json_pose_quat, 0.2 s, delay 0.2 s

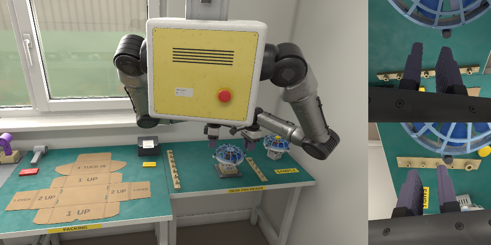R 396 -218 920, 1 0 -100, 85 53 0, 21. L 390 -34 919, -1 0 -100, -100 -3 1, 21. Base. Camera -736 -58 1540, 90 14 -41, 17 -99 3
{"right": {"position": [0.396, -0.218, 0.920], "rotation": [0.003, 0.483, 0.876, 0.000], "gripper": 0.021}, "left": {"position": [0.390, -0.034, 0.919], "rotation": [0.002, 0.718, -0.696, -0.002], "gripper": 0.021}, "base": [0.000, 0.000, 0.000]}

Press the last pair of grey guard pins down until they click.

{"right": {"position": [0.337, -0.204, 0.919], "rotation": [0.000, 0.145, 0.989, 0.000], "gripper": 0.000}, "left": {"position": [0.451, -0.050, 0.919], "rotation": [0.001, 0.433, -0.901, 0.002], "gripper": 0.000}}
